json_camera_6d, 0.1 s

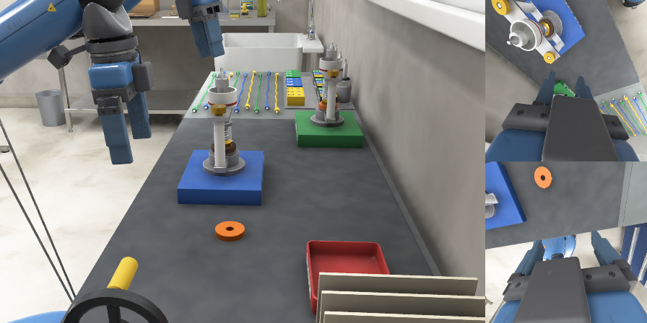R -165 -29 702, 10 92 38, -7 39 -92, 94. L -67 -233 995, 22 92 33, -56 -16 81, 41. Base. Camera 1288, -1 -92 -39
{"right": {"position": [-0.165, -0.029, 0.702], "rotation": [0.993, -0.067, -0.099, -0.066, 0.386, -0.920], "gripper": 0.094}, "left": {"position": [-0.067, -0.233, 0.995], "rotation": [-0.800, 0.363, -0.477, -0.558, -0.162, 0.814], "gripper": 0.041}, "base": [0.000, 0.000, 0.000]}

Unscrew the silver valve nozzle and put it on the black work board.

{"right": {"position": [-0.165, -0.028, 0.702], "rotation": [0.993, -0.067, -0.099, -0.066, 0.386, -0.920], "gripper": 0.094}, "left": {"position": [-0.054, -0.220, 0.946], "rotation": [-0.956, 0.244, -0.164, -0.231, -0.281, 0.932], "gripper": 0.041}, "base": [0.000, 0.000, 0.000]}
